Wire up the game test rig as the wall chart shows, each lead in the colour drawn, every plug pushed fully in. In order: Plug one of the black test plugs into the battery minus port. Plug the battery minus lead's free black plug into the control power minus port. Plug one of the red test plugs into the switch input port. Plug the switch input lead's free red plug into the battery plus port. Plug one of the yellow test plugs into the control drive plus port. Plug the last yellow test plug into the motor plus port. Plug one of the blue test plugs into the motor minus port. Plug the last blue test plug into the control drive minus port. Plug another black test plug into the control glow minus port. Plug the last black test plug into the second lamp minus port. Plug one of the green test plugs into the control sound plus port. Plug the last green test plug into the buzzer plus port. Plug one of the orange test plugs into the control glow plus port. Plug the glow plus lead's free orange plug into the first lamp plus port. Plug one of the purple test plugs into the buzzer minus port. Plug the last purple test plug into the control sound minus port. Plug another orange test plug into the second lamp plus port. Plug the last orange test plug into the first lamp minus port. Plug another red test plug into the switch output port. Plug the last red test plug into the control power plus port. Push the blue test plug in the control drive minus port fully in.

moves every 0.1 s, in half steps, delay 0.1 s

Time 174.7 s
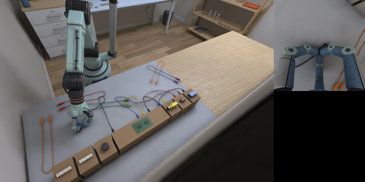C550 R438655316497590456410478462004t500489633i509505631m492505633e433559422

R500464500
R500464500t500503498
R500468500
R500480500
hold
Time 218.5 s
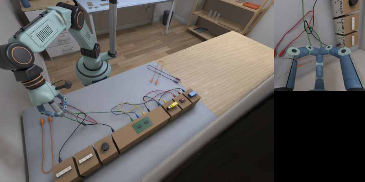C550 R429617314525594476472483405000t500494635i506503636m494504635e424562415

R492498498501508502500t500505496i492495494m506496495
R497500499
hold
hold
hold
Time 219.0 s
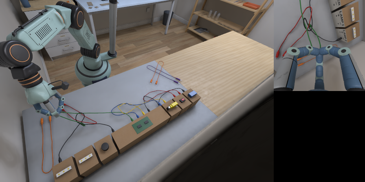C550 R427617313523594475467483407000t500493634i506503636m494504635e424562415

hold
R502494499500512500500
R506484499500526500500
R510474497500544500500
R511468496500558500500
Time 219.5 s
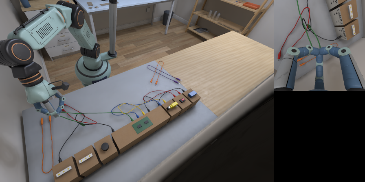C550 R427615313520594473458483411000t500493634i506503636m494504635e425561416

R511462496497568499500
R511462496497572499500
R510466497500572500500
R507472496500574500500t500506496i491495493m507496495
R503480498500568500500
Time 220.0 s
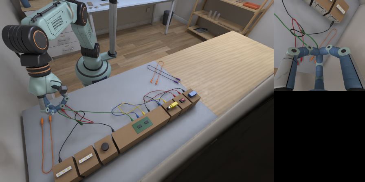C550 R430605312498594466411483457000t500493634i506503636m494503635e429560418

R503486501500558500500t500507496i490494492m508495494
R500492500500540500500m508495494
R500496500500524500500t500504498i496498496m504497497
R500498500500512500500m504498497
hold
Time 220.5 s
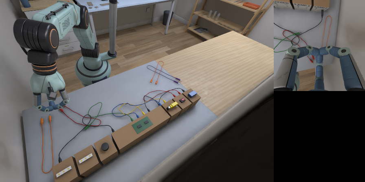C550 R430602312485594469402483496000t500493635i506504636m494504635e431563415

hold
Rm504497497
hold
hold
Rt500503498i496498496
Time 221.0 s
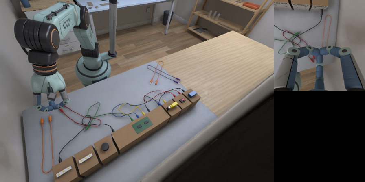C550 R430602311484594469402483496000t500494634i507504636m494505635e431563415

hold
hold
Rt500503497m504497496
Ri495497496
hold
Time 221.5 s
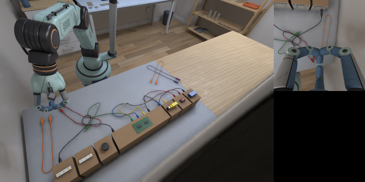C550 R430602311485594469402483496000t500494634i507504635m494505634e431563415

Ri494497495m505497496
hold
R506504510t500501498i496498496m503498497
R518508524t500495499i502502497m497502498
R531522542500496500500t500488500i509506498m490505499
R542544555502490499500t500486500i511507499m489507499
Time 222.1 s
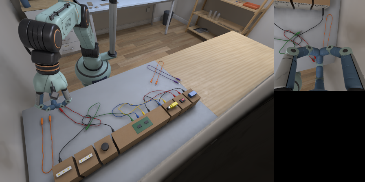C550 R432604315485594469402483496002t500491632i508505633m493505633e432559421

R545560560502486499500t500490500i509505500m491505500
R545566560500486500500
R545572560500484500500t500499500
R544572558502484499500t500501500
R543572556501484497500i500499500m500499500
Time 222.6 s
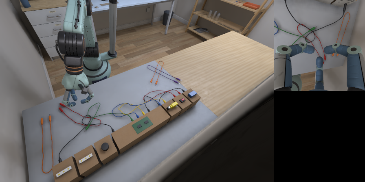C550 R445621331488594467403482483026t500479633i517511632m482511632e433553437

R543574556501484497500
R537572550500486500500
R532568542500488500500
R525556529502492499500
R516544516502496499500
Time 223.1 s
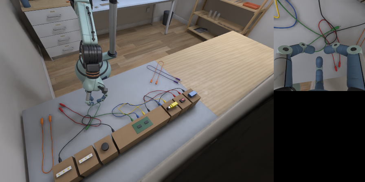C550 R454639343493594466406482471025t500480633i517510632m482510632e432551442

R508528507
R502512503
hold
hold
hold
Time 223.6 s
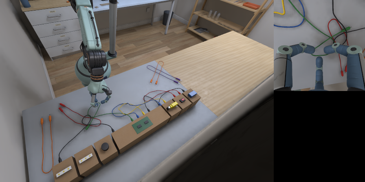C550 R456645346494594466406483470025t500480633i517510632m482510632e433551442

R495510487
R490522478
R492532477500498500500
R496536484
R498534488
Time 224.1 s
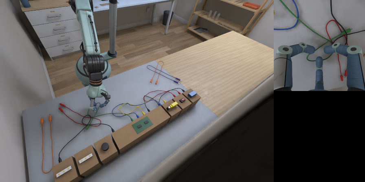C550 R455650342494594467406483469025t500480633i517510632m482510632e434552438

R499528489
R499520494
R498514497
R499508498
hold
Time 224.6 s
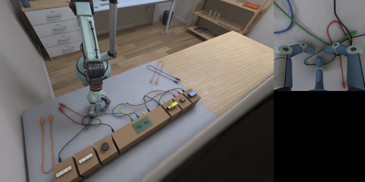C550 R454656340494594466407483469025t500480633i517510632m482510632e435554433

hold
hold
Rt500505500i496498500m504498500
hold
Ri496498500m504498500
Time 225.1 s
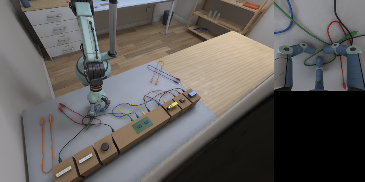C550 R455656340494594466407483469019t500483633i515509632m485509632e435554433

Rt500504500i496498500m504498500
Rt500504500i496498500m504498500
Rt500504500i496497500m504498500
Rt500504500i496497500m504497500
Rt500504500i496497500m504497500
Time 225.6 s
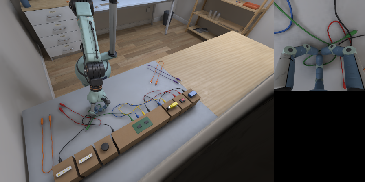C550 R455656340494594466407483469008t500489633i510506633m489506632e435554433

Rt500505500i496498500m504497500
Rt500505500i496498500m504498500
Rt500505500i495498500m505498500
Rt500506499i495497499m505497499
Rt500507499i494496499m506496499
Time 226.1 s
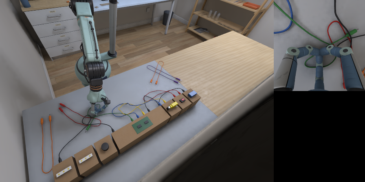C550 R455656340494594466407483469000t500494635i507504635m493504635e435554433

Rt500505498i495497498m505497498
Rt500506495i493495494m507496494
Rt500508493i491494492m509494492
Rt500508494
hold
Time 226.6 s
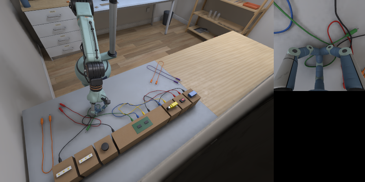C550 R455656340494594466407483469000t500494636i506504636m494504635e435554433

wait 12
R500498500
R499494503
R501486511
R507478521
R514468533500498500500
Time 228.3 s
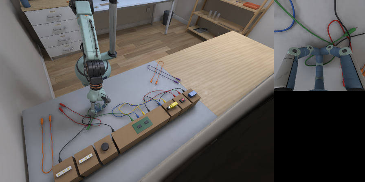C550 R455654341494594466407483469000t500494636i506504636m494504635e435554434

R524456546500496500500
R531446556500486500500
R536440556500476500500
R539436554502464499500
R538438552503450501500
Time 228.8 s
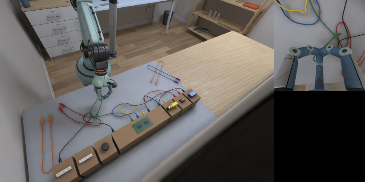C550 R463641355499594465412483456000t500494636i506504636m494504635e430549448

R529448548501440502500
R518458540500432500500
R498486533502428499500
R475520530502424499500
R454550528500428500500
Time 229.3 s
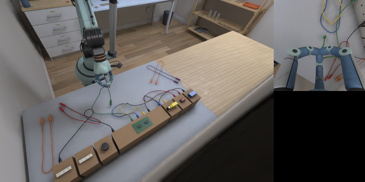C550 R467631366518594471452483414000t500494636i506504636m493504635e425547461

R439568522501438502500
R434574516501448502500
R435570511501458502500
R443558509501468502500
R457544506501478502500
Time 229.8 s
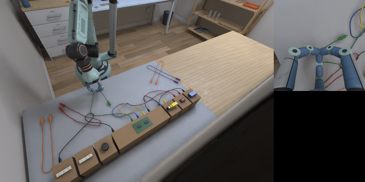C550 R451649372531594484499483401000t500494636i506504636m493504635e430548459

R473528501499488503500
R487516501
R496508500
R498502501500500500500
hold
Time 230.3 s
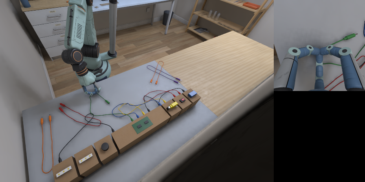C550 R446655372531594486507483402000t500494636i506504636m493504635e431548454

R500500500
hold
Rt500506495i493495494m507496494
Rt500498497i500499496m500500496
Rt500489497i508504497m492504497
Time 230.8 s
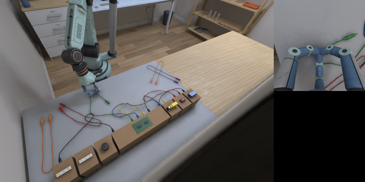C550 R446655372531594486507483402000t500494635i507504635m493504635e431548454

Rt500486499i511506498m490506498
Rt500489500
hold
Rt500499499i502501500
hold
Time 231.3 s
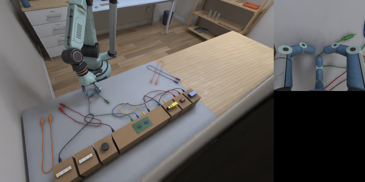C550 R446655372531594486507483402024t500480633i517510633m483510633e431548454

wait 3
R500498500
R500494500
R500488500
R503474494
R505454481
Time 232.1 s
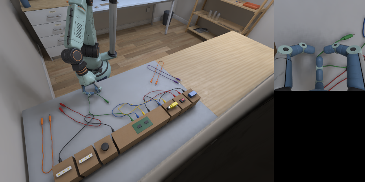C550 R446653372531594486507483402024t500480632i517510633m483510633e431548455

R509440472
R511432466
R511432466
R509440472
R506456478
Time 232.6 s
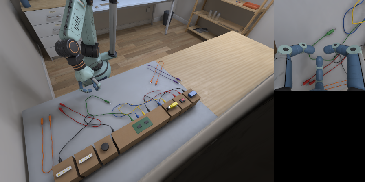C550 R449637365531594486507483402024t500480632i517510633m483510633e431548455

R506472485
R502486492
R501494497
hold
hold
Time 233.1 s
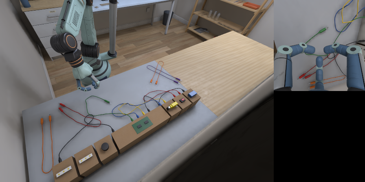C550 R450630361531594486507483402024t500480632i517510633m483510633e431548454

hold
R513518502499500498500
R523536503497504495500
R527554503494508490500
R526562502492510486500
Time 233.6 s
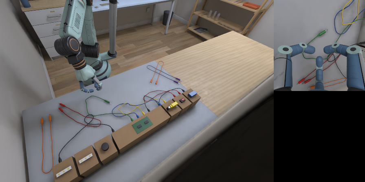C550 R454637362534592483503481402024t500480632i517510633m483510633e431548454

R521554500494508490500
R513538499497504495500
R506520499
hold
R500500500
